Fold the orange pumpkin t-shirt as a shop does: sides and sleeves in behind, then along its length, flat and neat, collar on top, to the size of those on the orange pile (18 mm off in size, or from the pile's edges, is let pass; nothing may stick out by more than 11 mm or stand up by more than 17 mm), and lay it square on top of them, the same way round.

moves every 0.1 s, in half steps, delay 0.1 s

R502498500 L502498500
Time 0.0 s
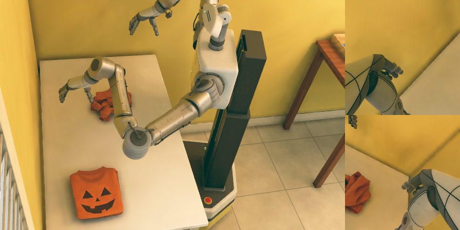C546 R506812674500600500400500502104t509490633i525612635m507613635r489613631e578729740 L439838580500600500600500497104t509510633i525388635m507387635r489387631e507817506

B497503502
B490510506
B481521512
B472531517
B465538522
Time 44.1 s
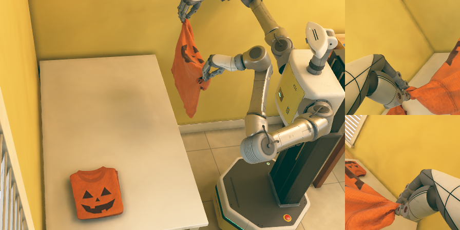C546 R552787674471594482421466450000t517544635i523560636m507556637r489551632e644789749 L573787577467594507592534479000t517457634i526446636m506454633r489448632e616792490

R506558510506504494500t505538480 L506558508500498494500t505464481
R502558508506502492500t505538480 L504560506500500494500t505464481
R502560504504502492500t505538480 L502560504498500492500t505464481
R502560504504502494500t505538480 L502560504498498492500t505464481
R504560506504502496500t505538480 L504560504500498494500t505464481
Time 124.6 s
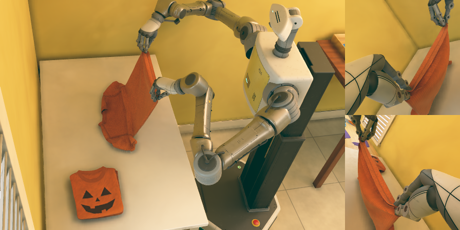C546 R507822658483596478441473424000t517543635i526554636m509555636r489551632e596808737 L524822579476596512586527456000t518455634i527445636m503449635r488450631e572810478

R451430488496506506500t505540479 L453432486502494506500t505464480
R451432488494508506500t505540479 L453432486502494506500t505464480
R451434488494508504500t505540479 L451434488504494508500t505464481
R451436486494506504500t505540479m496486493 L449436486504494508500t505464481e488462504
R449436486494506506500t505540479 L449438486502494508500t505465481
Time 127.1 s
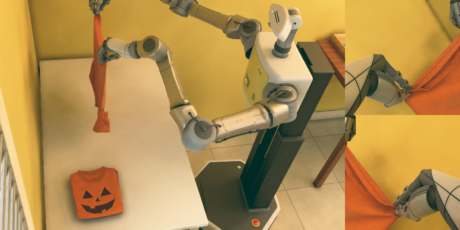C546 R452769646466588468435453440000t517543635i526554636m509555636r489551632e551787706 L470768567455588514584547473000t518453633i528443636m503449635r488450631e560778489

Rt505540479 Lt504466481
Rt505540479 Lt504466481
Rt505540479 Lt504466481
Rt505540479 Lt504466481
Rt505540479 Lt504466481
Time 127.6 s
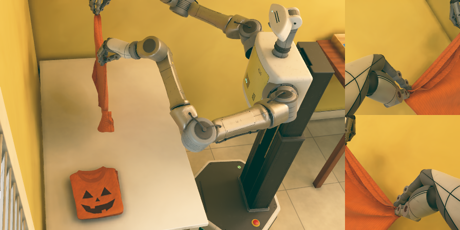C546 R452769646466588468435453440000t517543635i526554636m509555636r489551632e551787706 L470769566455588514584547473000t518453633i528443636m503449635r488450631e560778489

Rt505540479 Lt504466481
Rt505540479 Lt504466481
Rt505540479 Lt504466481
Rt505540479 Lt504466481
Rt505540479 Lt504466481
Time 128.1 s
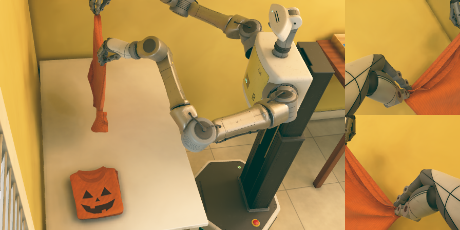C546 R452769646466588468435453440000t517543635i526554636m509555636r489551632e551787706 L470769566455588514584547473000t518453633i528443636m503449635r488450631e560778489

Rt505540479 Lt504466481
Rt505540479 Lt504466481
Rt505540479 Lt504466481
Rt505540479 Lt504466481
Rt505540479 Lt504466481
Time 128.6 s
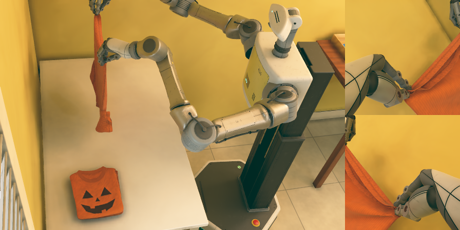C546 R452769646466588468435453440000t517543635i526554636m509555636r489551632e551787706 L470769566455588514584547473000t518453633i528443636m503449635r488450631e560778489

Rt505540479 Lt504466481
Rt505540479 Lt504466481
Rt505540479 Lt504466481
Rt505540479 Lt504466481
Rt505540479 Lt504466481
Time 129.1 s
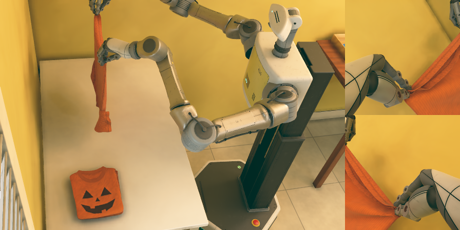C546 R452769646466588468435453440000t517543635i526554636m509555636r489551632e551787706 L470769566455588514584547473000t518453633i528443636m503449635r488450631e560778489

Rt505540479 Lt504466481
Rt505540479 Lt504466481
Rt505540479 Lt504466481
Rt505540479 Lt504466481
Rt505540479 Lt504466481
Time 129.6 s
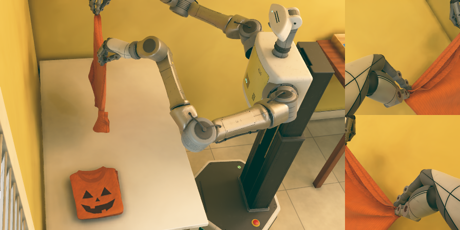C546 R452769646466588468435453440000t517543635i526554636m509555636r489551632e551787706 L470769566455588514584547473000t518453633i528443636m503449635r488450631e560778489

Rt505540479 Lt504466481
Rt505540479 Lt504466481
Rt505540479 Lt504466481
Rt505540479 Lt504466481
Rt505540479 Lt504466481
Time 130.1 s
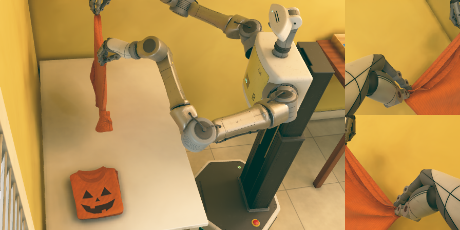C546 R452769646466588468435453440000t517543635i526554636m509555636r489551632e551787706 L470769566455588514584547473000t518453633i528443636m503449635r488450631e560778489

Rt505540479 Lt504466481
Rt505540479 Lt504466481
Rt505540479 Lt504466481
Rt505540479 Lt504466481
Rt505540479 Lt504466481
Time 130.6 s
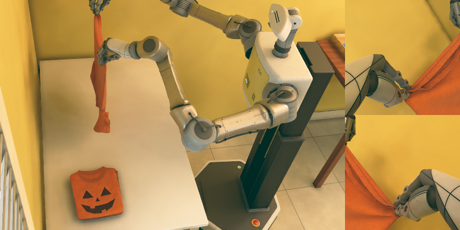C546 R452769646466588468435453440000t517543635i526554636m509555636r489551632e551787706 L470769566455588514584547473000t518453633i528443636m503449635r488450631e560778489

Rt505540479 Lt504466481
Rt505540479 Lt504466481
Rt505540479 Lt504466481
Rt505540479 Lt504466481
Rt505540479 Lt504466481
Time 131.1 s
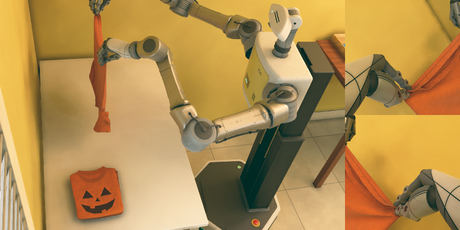C546 R452769646466588468435453440000t517543635i526554636m509555636r489551632e551787706 L470769566455588514584547473000t518453633i528443636m503449635r488450631e560778489

Rt505540479 Lt504466481
Rt505540479 Lt504466481
Rt505540479 Lt504466481
Rt505540479 Lt504466481
R494496496t505540479 L496498496t504466481
R480498493500502502500t505540479 L482498493502500502500t504466481
R462498489498502502500t505540479 L461500487502500504500t504466481
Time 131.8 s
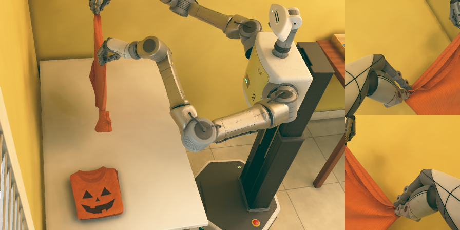C546 R452769646466588468435453440000t517543635i526554636m509555636r489551632e550787705 L469769566455588514584547473000t518453633i528443636m503449635r488450631e560778489

R447500484498502504500t505540479 L445500482502498504500t504466481
R441500484498502504500t505540479 L441500482502498506500t504466481
R443500484496504506500t505540479 L445500484t504466481
R449498486496504506500t505540479 L449502486500498506500t504466481
R455500488498504506500t505540479 L455500488500498508500t504466481
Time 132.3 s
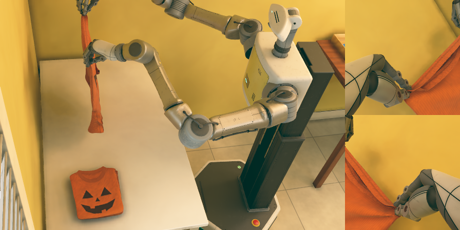C546 R438769643463587467435450443000t517543635i526554636m509555636r489551632e544784695 L455769563453587515583549475000t518453633i528443636m503449635r488450631e558779494

R460500490498504506500t505540479 L459500488502498508500t504466481
R464502489498504506500t505540479 L465502487502498506500t504466481
R470502491496504504500t505540479 L470504489502498506500t504466481
R476504493496504504500t505540479 L474504491502500506500t504466481
R480504493496504506500t505540479 L480506493502500506500t504466481
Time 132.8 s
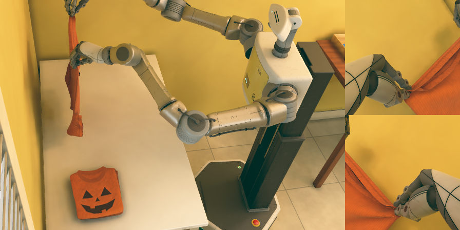C546 R426770640459584465435446446000t517543635i526554636m509555636r489551632e539781685 L444770560449584515581553477000t518453633i528443636m503449635r488450631e555780499

R484504495t505540479 L486506493500498506500t504466481
R490504494498502504500t505540479 L490506494500498506500t504466481
R496506494496502506500t505540479 L494506496502498506500t504466481
R502510498496504506500t505540479 L500510498502498506500t504466481
R506514500t505540479 L504514500t504466481
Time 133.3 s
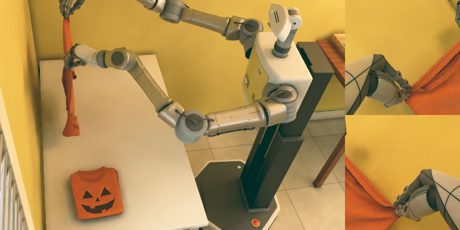C546 R421772639455582464437442449000t517543635i526554636m509555636r489551632e538781681 L439772559445582515579557478000t518453633i528443636m503449635r488450631e555782501

R512520500t505540479 L510522500t504466481e502514496
R516528501t505540479 L516530499t504466481
R522536501t505540479 L520538499t504466481
R524540501t505540479 L522540503t504466481
R524538503t505540479 L524536503t504466481
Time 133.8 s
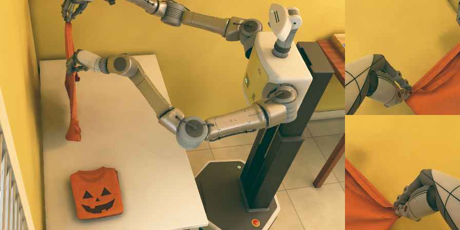C546 R423779640454581464437441450000t517543635i526554636m509555636r489551632e540790686 L441779559443581515578559478000t518453633i528443636m503449635r488450631e556788498

R524534505502498498500t505540479 L524532503500502498500t504466481
R526528503t505540479 L526530503t504466481
R528524503502496496500t505540479 L528526503500502496500t504466481
R524520501t505540479 L522520501t504466481
R514508499t505540479 L512508500t504466481
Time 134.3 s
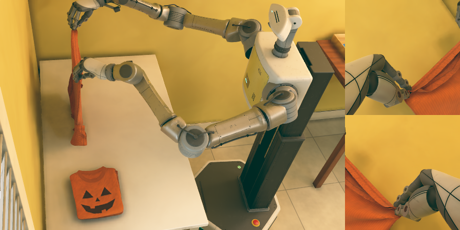C546 R429788641455582464436443448000t517543635i526554636m509555636r489551632e544798692 L447789561445582516579558478000t518453633i528443636m503449635r488450631e559796495

Rt505540479 Lt504466481
R502496498502500500500t505540479 Lt504466481
Rt505540479 Lt504466481
R504496498t505540479 Lt504466481
Rt505540479 Lt504466481
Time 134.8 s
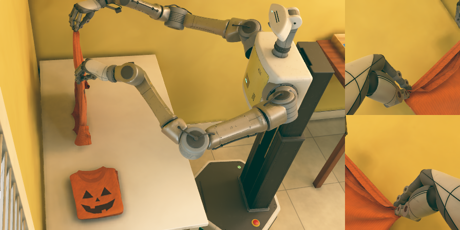C546 R430790641456583465436444447000t517543635i526554636m509555636r489551632e545799693 L448790561445582516579557477000t518453633i528443636m503449635r488450631e559797494

Rt505540479 Lt504466481
R506496498t505540479 L504496500t504466481
Rt505540479 Lt504466481
Rt505540479 Lt504466481
Rt505540479 Lt504466481
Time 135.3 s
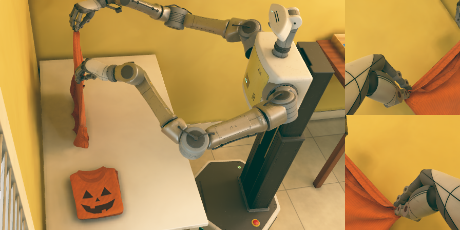C546 R430790641456583465436444447000t517543635i526554636m509555636r489551632e545799693 L448790561445582516579557477000t518453633i528443636m503449635r488450631e559796494

Rt505540479 Lt504466481
Rt505540479 L506498498t504466481
R514506501t505540479 L514506499500500498500t504466481
R526516503502498498500t505540479 L524516501498500496500t504466481
R532522505502496496500t505540479 L530522505498502496500t504466481
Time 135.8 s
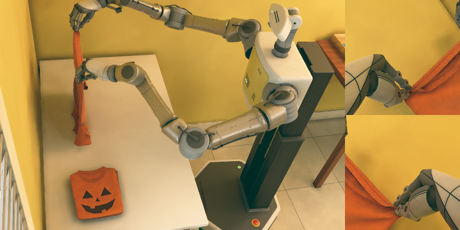C546 R431790641456583465436444447000t517543635i526554636m509555636r489551632e545800694 L449790561446583516579556477000t518453633i528443636m503449635r488450631e559797494

R532522505502496496500t505540479 L534522507500502496500t504466481
R534524505504496496500t505540479 L534524507500502496500t504466481
R534524505t505540479 L534526505498502496500t504466481
R534524505504498498500t505540479 L532524505498502496500t504466481
R532522505502496496500t505540479 L532524503500502494500t504466481e508508490
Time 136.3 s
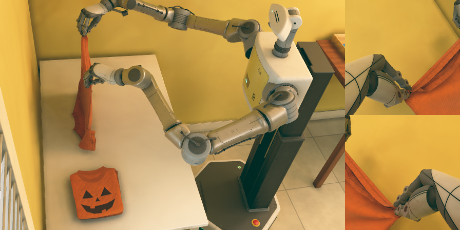C546 R439797643460585465436447444000t517543635i526554636m509555636r489551632e550805700 L457797563449585515581553475000t518453633i528443636m503449635r488450631e562801491

R532522505502496496500t505540479 L532522505500502494500t504466481e508508490
R532524505504498496500t505540479 L532524505t504466481e508512492
R530524503504498496500t505540479 L530526505498502496500t504466481e508516494
R530524503t505540479e515508515 L530526503498502496500t504466481e506516496
R530526505502498498500t505540479 L530526505500502496500t504466481e508516496
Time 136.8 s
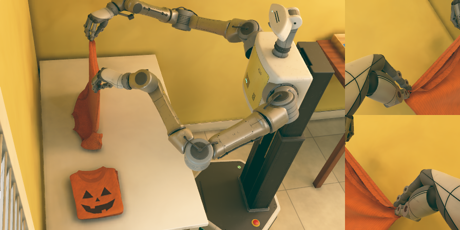C546 R447804645463587467436451441000t517543635i526554636m509555636r489551632e555809706 L465804565452587515583550474000t518453633i528443637m503449635r488450631e564805488

R530524505502498498500t505540479 L530526505500502496500t504466481
R530524503502496496500t505540479 L530524505498502496500t504466481
R530524503504498496500t505540479 L528524503498502496500t504466481
R530526505504498498500t505540479 L528526503500502496500t504466481
R530524505504498498500t505540479 L530526505500502496500t504467481
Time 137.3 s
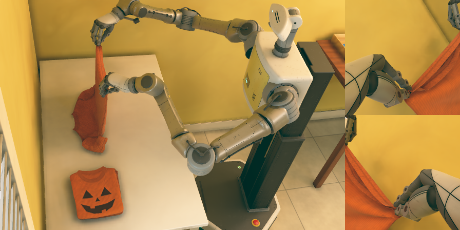C546 R454812646466589468436454439000t517543635i526554636m509555636r489551632e561812711 L472812566456588515584547472000t518453633i528443637m503449635r488450631e567809485

R530524505502498496500t505540479 L530526505498502496500t504467481
R528526503502498496500t505540479 L530526505498502496500t504467481
R528526503502498498500t505540479 L528526505498502496500t504467481
R528526505504498498500t505540479 L528526503500502496500t504467481
R528522505t505540479 L528526503500502496500t504467481
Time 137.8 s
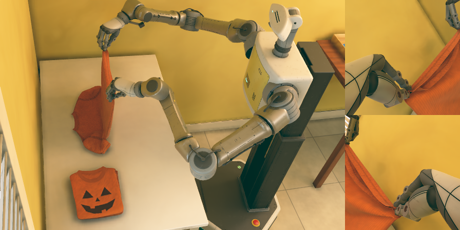C546 R461819648469590470436456437000t517543635i526554636m509555636r489551632e567815715 L479819568459590514585544470000t518453633i528443637m503449635r488450631e570814484

R526522503502498496500t505540479 L526522503500502496500t504467482
R522516501t505540479 L520516503t504467482
R516512501502498498500t505540479 L514512501498502498500t504467482
R510506500t505540479 L510506500t504467481
Rt505540479 Lt504467481
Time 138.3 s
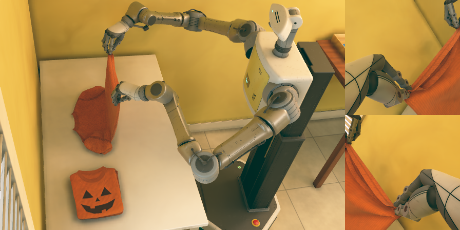C546 R467825649471591471436459435000t517543635i526554636m509555636r489551632e571817718 L484825569462591514585541468000t518453633i528443637m503449635r488450631e572817483

Rt505540479 Lt504467482
Rt505540479 Lt504467482
Rt505540479 Lt504467482
Rt505540479 Lt504467481
Rt505540479 Lt504467481
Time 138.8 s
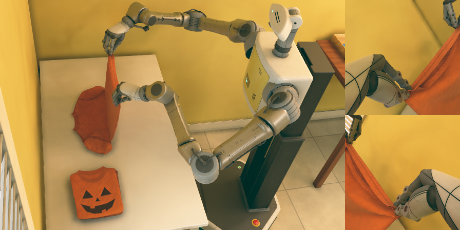C546 R467825649471591471436459435000t517543635i526554636m509555636r489551632e571818718 L485825569462591514585541468000t518453633i528443637m503449635r488450631e572817483

R502498498t505540479 Lt504467482
Rt505540479 Lt504467482
Rt505540479 Lt504467482
Rt505540479 Lt504467481
Rt505540479 Lt504467481
Rt505540479 Lt504467482
Rt505540479 Lt504467482
Rt505540479 Lt504467482
R506500500t505540479 L506502500t504467481
R514508501502498500500t505540479 L514510501t504467481
R524520503t505540479 L526522503500502498500t504467482
